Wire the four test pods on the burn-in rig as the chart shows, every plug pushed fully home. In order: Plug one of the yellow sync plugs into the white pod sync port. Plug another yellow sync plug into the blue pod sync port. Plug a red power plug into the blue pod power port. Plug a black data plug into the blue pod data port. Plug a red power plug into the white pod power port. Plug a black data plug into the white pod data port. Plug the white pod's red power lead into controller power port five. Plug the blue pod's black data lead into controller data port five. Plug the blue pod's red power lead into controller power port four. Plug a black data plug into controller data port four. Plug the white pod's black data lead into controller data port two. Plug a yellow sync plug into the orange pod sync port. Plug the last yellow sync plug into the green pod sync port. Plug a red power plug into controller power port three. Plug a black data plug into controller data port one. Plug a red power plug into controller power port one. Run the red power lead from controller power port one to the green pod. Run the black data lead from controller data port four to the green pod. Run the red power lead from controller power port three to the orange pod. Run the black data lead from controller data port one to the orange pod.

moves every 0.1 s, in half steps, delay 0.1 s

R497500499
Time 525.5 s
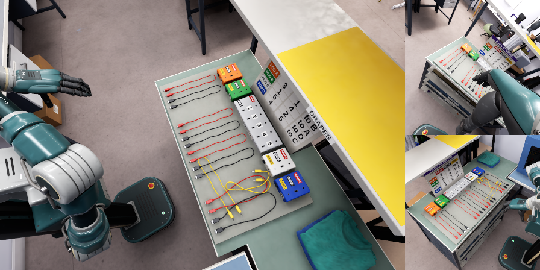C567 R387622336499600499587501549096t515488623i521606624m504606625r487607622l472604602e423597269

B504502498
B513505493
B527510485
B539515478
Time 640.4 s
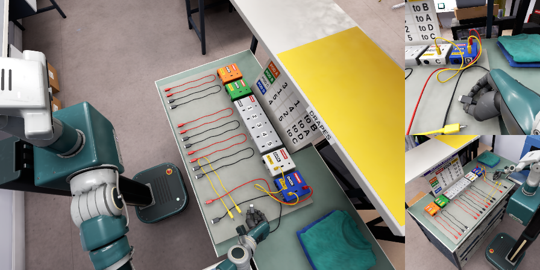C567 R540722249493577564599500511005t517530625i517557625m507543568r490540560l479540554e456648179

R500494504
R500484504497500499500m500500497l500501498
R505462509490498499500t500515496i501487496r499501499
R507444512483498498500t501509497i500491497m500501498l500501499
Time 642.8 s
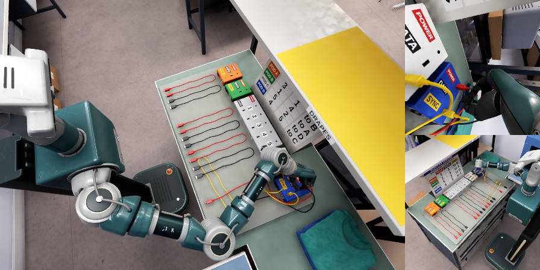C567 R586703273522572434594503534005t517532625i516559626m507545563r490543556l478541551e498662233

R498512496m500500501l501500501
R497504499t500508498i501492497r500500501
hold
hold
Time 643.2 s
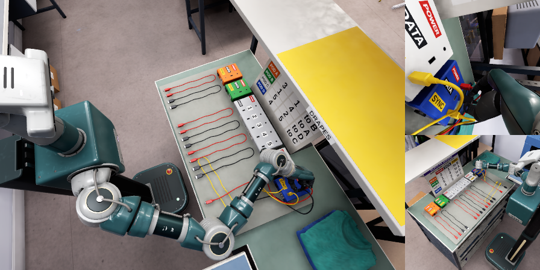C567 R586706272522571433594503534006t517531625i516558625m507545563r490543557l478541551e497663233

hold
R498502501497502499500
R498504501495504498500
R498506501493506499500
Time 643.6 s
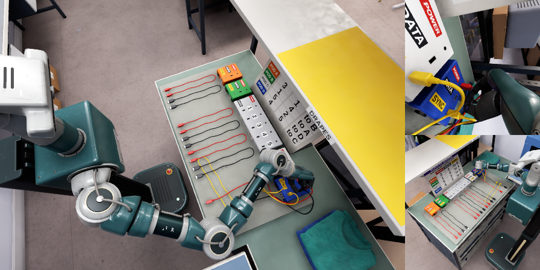C567 R586706272522570432594503534006t517531625i516559625m507545564r490543557l478541551e497663233

R498506501493506499500
hold
hold
R496498502
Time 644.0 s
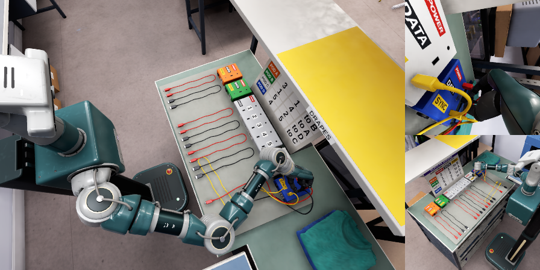C567 R586707272520567429595504531006t517531625i516559625m507545564r490543557l478541551e498664236

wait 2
R498500501500502500500
R498502501
R498504501501502502500
R496504502
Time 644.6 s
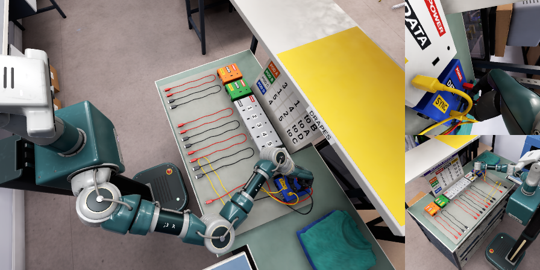C567 R586708272519567429595504530006t517531625i516559625m507545564r490543557l478541551e498664237

R496504502
R496504502
R497504499
Rt501509498i501490497
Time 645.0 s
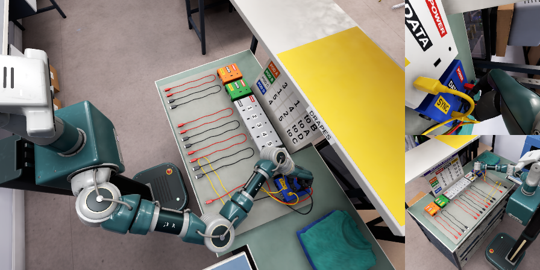C567 R586708272518568429596505529006t516531625i516559625m507545564r490543557l478541551e498664238

R497502499t502511497i502488496
Rt502512497i502487496r500500499
Rt502516495i503483494
R496506500500502500500t503525491i504475489
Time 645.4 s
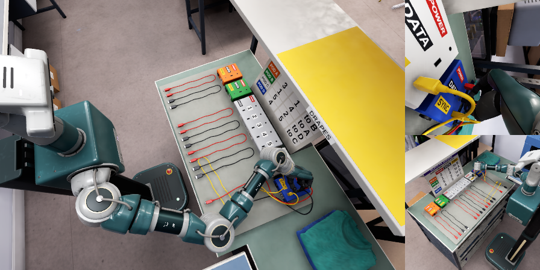C567 R586709272518568429596505529005t516531624i516558625m507545564r490543557l478541551e498665238

R495510498t503527490i505474488
R495514498500504500500i504473487m500500499
R494516497500504500500t504526490
Rt505526490l500500499
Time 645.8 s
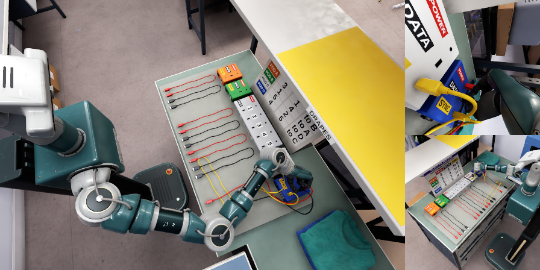C567 R586709272518568429596504528004t515532624i516558625m507545563r490543556l478541551e498665238

hold
hold
R494514497t506532486i506467482
R493516495t507534484i507465480
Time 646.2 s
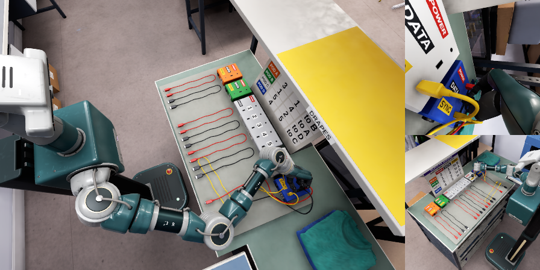C567 R586710272518568429596504527004t515533624i517558626m507545563r490543556l478541551e498665239

R493518495
R493518495
R492520493
R492522493
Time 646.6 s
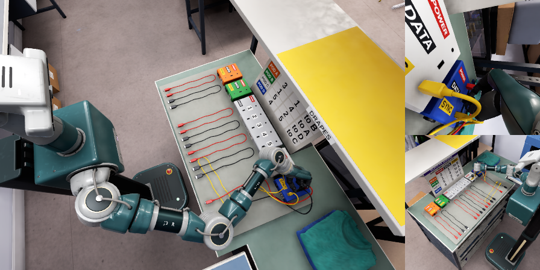C567 R585710272518568429596503527003t514533624i516558625m507545563r490543556l478541551e498665239

hold
hold
R496506497t505526490i505473487
R498498501t502509498i502490497
R499498503t500499500i500501500
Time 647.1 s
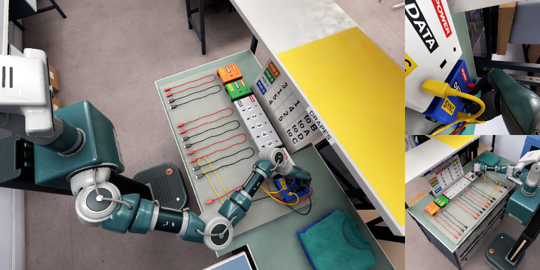C567 R585711272518568429596503527003t515533624i516558626m507545563r490543556l478541551e498666238

hold
Rt499499499i499502500
R497498499i500503500
Rt500496500i499506500m500500502r500499501l500499501
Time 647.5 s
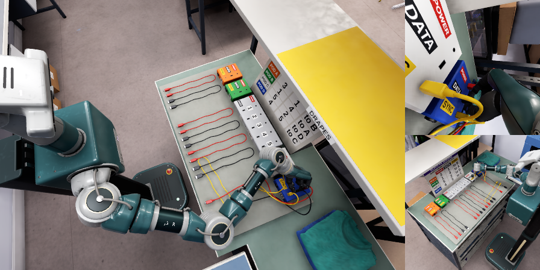C567 R585711272517568429596504527007t515530624i516560626m507545563r490543556l478541551e498666239

Rt500497500i499507500r500500503l500499503
Rt500499500i499507500m499499507r500499504l501498506
Ri499507500m499499504r500498507
Ri499508500m500498505l500500502
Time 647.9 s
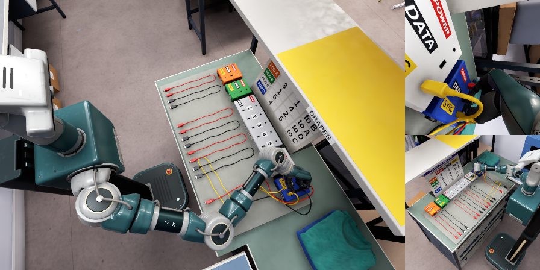C567 R585711272517568429596504527011t515527624i515562625m507544566r490542559l478540554e498666239

Ri499508501m500499504r500499505l500500502
Rr500500502
Ri499508502m500500502r500500501
Rm500501502r500500501l500500502
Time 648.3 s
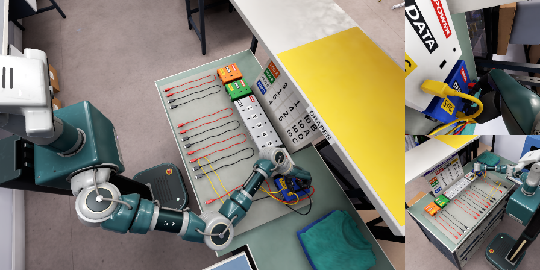C567 R585711272517568429596504527010t515528624i515564624m506542572r490540565l478539558e498666239

R500494504
R497488511i499507501
R489476522503498501500i499506501m500501501
R480464529505494502500
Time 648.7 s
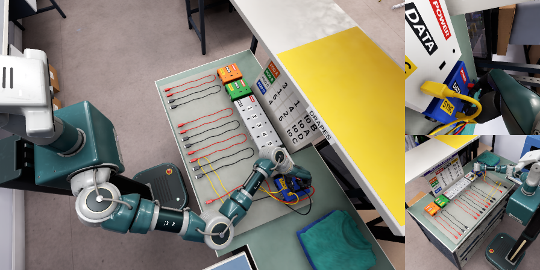C567 R585710273517568429596504527013t515528624i515568626m506543573r490540566l478539559e498665239

R461452533512486505500i500499500e500484470
R444446531518478508500i500495499
R428444528526470513500i500495499
R419446526531464515500i500496499
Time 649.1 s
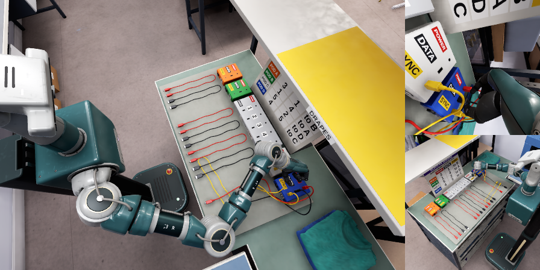C567 R579702279521574436593505536014t515528624i515569626m507544574r490540566l478539559e498663233

R415454524533462519500
R416464525530462522500i500499500
R417480527528462526500
R417490527529462528500
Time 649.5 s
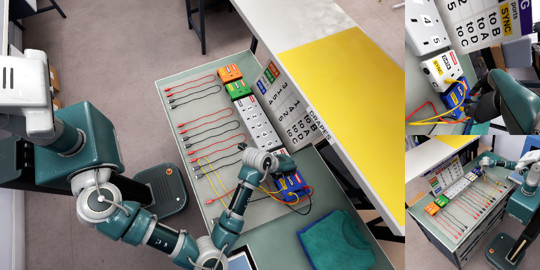C567 R562693285524588460580505560012t515528624i515566625m507544574r490540566l478539559e492661218

R419496526527462529500
R419496526527460529500
R420500528525460530500
R421504527522462531500e485496476
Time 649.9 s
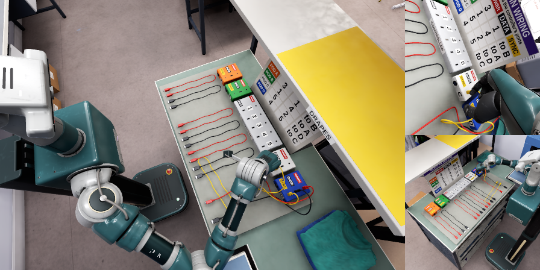C567 R546692291514598483560505580012t515528624i515566625m507544574r490540566l478539559e487660209

R422508529519462535500
R422512529516462537500
R423516531512460539500
R424516532511460537500
